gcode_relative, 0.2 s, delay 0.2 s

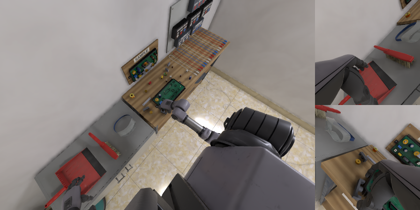R 334 -283 859, 0 0 -100, 98 21 0, 43, tips 15 7 124, 24 86 125, 5 44 74, -11 40 66, -27 38 59. L 345 372 974, 6 7 -100, -98 17 -5, 96, tips 15 12 123, 26 -105 124, 5 -106 125, -16 -106 122, -40 -102 103. Base. Camera 197 -42 1666, 24 -27 -93, -75 -66 0

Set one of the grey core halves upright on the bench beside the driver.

T1 G91 G1 X-0.8 Y1.1 Z-4.9 A0.1 B0.1 C0.5 S33.9
T1 M100 (thumb) 0.0 0.9 0.0
T1 M100 (index) -0.5 -3.8 0.0
